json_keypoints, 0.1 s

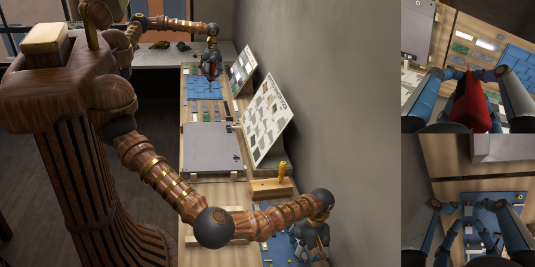R 713 -503 48, 0 0 -100, -53 85 0, 49, tips 0 -34 179, 34 0 179, 0 35 179, -34 0 178. L 618 643 281, -2 0 -100, -83 56 2, 35, tips 0 30 176, 27 -2 176, -1 -25 176, -27 1 176. Base. Camera 181 -1121 1097, 17 80 -57, 98 -21 -1
{"right": {"points": [713.0, -502.8, 168.1, 731.1, -531.6, 48.0, 694.6, -473.4, 48.2], "thumb": [0.0, -33.8, 178.8], "index": [34.0, 0.2, 179.1], "middle": [-0.4, 34.5, 178.7], "ring": [-33.8, -0.4, 178.5]}, "left": {"points": [620.9, 642.1, 400.9, 595.6, 658.1, 281.5, 641.1, 627.0, 280.4], "thumb": [0.0, 29.6, 176.0], "index": [27.5, -1.9, 176.5], "middle": [-0.8, -25.2, 176.0], "ring": [-27.3, 0.6, 176.2]}, "base": [0.0, 0.0, 0.000]}

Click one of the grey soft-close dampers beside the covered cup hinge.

{"right": {"points": [711.9, -503.7, 155.4, 730.3, -532.3, 35.3, 693.9, -474.1, 35.5], "thumb": [0.0, -34.2, 178.9], "index": [34.4, 0.0, 179.1], "middle": [-0.3, 35.1, 178.7], "ring": [-34.1, -0.3, 178.5]}, "left": {"points": [620.6, 641.9, 402.2, 601.4, 653.7, 282.6, 634.8, 630.9, 281.8], "thumb": [-1.0, 5.5, 161.9], "index": [-4.7, 0.0, 156.3], "middle": [0.3, 5.3, 156.9], "ring": [5.7, 0.9, 155.2]}}
